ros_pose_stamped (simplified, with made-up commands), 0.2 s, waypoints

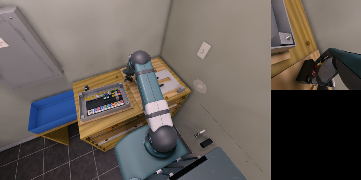R 727 -109 67, 12 -35 -93, 96 29 2, 27, tips 12 17 124, 15 74 125, 6 45 63. Base. Head -24 54. Camera 5 143 870, 54 -24 -81, -41 -91 0
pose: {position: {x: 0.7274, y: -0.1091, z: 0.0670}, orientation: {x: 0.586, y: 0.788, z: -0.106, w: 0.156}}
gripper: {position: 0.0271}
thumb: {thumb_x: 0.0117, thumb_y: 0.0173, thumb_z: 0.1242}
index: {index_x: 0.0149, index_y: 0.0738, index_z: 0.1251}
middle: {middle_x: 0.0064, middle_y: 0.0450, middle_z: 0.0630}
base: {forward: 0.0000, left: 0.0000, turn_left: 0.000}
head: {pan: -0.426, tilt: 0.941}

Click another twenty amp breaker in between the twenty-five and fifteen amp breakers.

pose: {position: {x: 0.7264, y: -0.1120, z: 0.0610}, orientation: {x: 0.681, y: 0.727, z: -0.060, w: 0.067}}
gripper: {position: 0.0122}
thumb: {thumb_x: 0.0171, thumb_y: 0.0289, thumb_z: 0.1230}
index: {index_x: 0.0163, index_y: 0.0640, index_z: 0.1236}
middle: {middle_x: 0.0064, middle_y: 0.0452, middle_z: 0.0630}
base: {forward: -0.0001, left: 0.0000, turn_left: 0.000}
head: {pan: -0.425, tilt: 0.940}
